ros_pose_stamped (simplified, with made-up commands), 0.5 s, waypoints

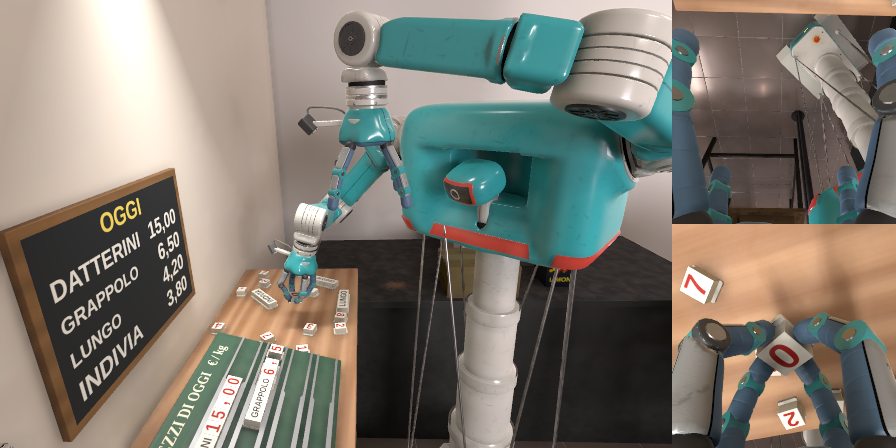R 325 -375 88, 17 -19 -97, -93 30 -22, 23, tips 0 -17 122, 18 0 123, 0 18 122, -17 0 123. L 418 -25 431, 0 0 -100, 0 -100 0, 126, tips 0 73 123, 73 0 123, 0 -73 123, -73 0 123. Base. Camera 846 372 573, -64 -71 -31, -73 68 -4
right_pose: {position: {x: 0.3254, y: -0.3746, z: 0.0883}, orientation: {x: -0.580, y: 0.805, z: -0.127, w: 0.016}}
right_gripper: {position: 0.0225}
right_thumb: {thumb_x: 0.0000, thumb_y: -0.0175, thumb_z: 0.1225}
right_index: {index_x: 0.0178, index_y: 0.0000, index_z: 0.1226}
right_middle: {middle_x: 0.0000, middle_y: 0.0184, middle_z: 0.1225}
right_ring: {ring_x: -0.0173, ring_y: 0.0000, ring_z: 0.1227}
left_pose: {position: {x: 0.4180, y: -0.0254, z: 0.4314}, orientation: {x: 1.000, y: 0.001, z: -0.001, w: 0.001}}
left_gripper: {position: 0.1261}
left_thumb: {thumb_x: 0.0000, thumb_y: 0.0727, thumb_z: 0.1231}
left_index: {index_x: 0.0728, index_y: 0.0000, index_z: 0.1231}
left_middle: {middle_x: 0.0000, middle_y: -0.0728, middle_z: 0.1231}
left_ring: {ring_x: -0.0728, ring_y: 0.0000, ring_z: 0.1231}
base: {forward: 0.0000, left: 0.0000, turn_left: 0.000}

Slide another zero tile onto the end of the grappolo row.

right_pose: {position: {x: 0.4145, y: -0.3004, z: 0.0783}, orientation: {x: -0.398, y: 0.901, z: -0.161, w: 0.061}}
right_gripper: {position: 0.0077}
right_thumb: {thumb_x: 0.0000, thumb_y: -0.0092, thumb_z: 0.1187}
right_index: {index_x: 0.0057, index_y: 0.0000, index_z: 0.1169}
right_middle: {middle_x: 0.0000, middle_y: 0.0058, middle_z: 0.1166}
right_ring: {ring_x: -0.0048, ring_y: 0.0000, ring_z: 0.1166}
left_pose: {position: {x: 0.4178, y: -0.0248, z: 0.4311}, orientation: {x: 1.000, y: 0.000, z: -0.001, w: 0.000}}
base: {forward: 0.0001, left: -0.0001, turn_left: 0.001}
